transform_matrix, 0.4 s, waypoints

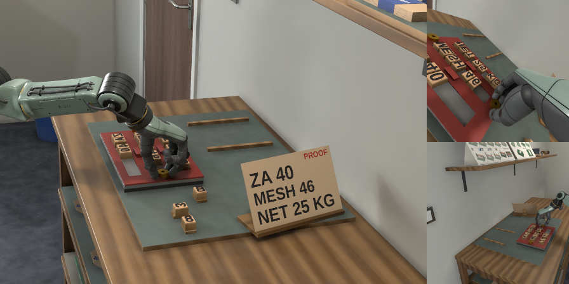R 467 -284 56, 3 1 -100, 100 6 3, 23, tips 19 35 149, 31 77 150, 8 77 150, -14 48 79. Base. Camera -223 -1646 819, 47 78 -41, 87 -50 5
matrix: -0.059 0.998 0.032 0.467 0.998 0.059 0.005 -0.284 0.003 0.032 -0.999 0.056; gripper: 0.023; thumb: 0.019 0.035 0.149; index: 0.031 0.077 0.150; middle: 0.008 0.077 0.150; ring: -0.014 0.048 0.079
base: 0.000 0.000 0.000

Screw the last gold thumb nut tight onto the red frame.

matrix: 0.021 0.999 0.033 0.468 1.000 -0.021 0.003 -0.284 0.004 0.033 -0.999 0.056; gripper: 0.004; thumb: 0.021 0.055 0.143; index: 0.030 0.066 0.147; middle: 0.008 0.067 0.146; ring: -0.014 0.048 0.076
base: 0.000 0.000 -0.001
